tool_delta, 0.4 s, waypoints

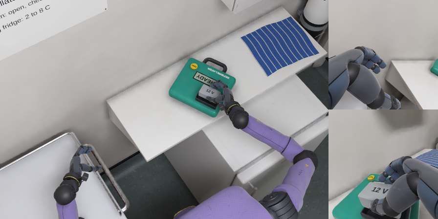R 251 1652 960, -72 56 41, 40 -15 91, 39, tips 17 13 106, 26 67 107, 7 67 107. L -216 1612 640, 68 58 45, 55 1 -84, 65, tips 16 0 106, 26 -80 107, 7 -80 107. Camera 2676, 3 88 47, 100 -3 0

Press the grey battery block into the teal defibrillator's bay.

R495499501500501500485t500524495i500484496m500491498 L500500500500500500501t500500500i500499500m500499500
